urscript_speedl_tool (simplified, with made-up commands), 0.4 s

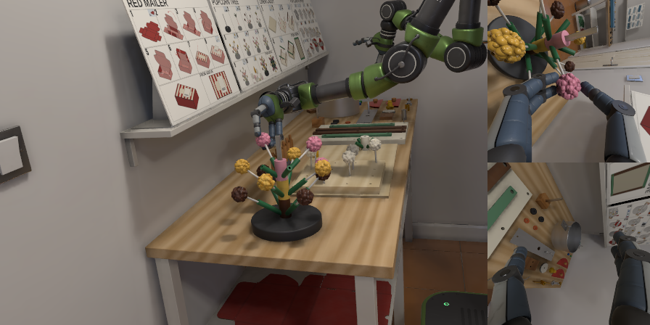R 486 199 1961, -44 52 73, -27 -86 44, 126, tips 0 -75 146, 12 74 147, -12 74 147. L 16 294 1177, -28 51 -81, -48 -81 -34, 31, tips 0 25 145, 12 -23 146, -12 -23 146. Base. Camera 507, -4 29 96, 99 12 0

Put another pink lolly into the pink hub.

right: speedl(in_tool([0.000, 0.000, 0.000, 0.00, 0.00, 0.00]), a=5)
right: rq_move(0)
right: set_thumb([0.000, 0.000, 0.000])
right: set_index([0.000, 0.000, 0.000])
right: set_middle([0.000, 0.000, 0.000])
left: speedl(in_tool([0.007, -0.008, 0.016, 0.00, 0.00, 0.00]), a=5)
left: rq_move(223)
left: set_thumb([0.000, 0.000, 0.000])
left: set_index([0.000, 0.000, 0.000])
left: set_middle([0.000, 0.000, 0.000])
set_base([0.000, 0.000, 0.000])
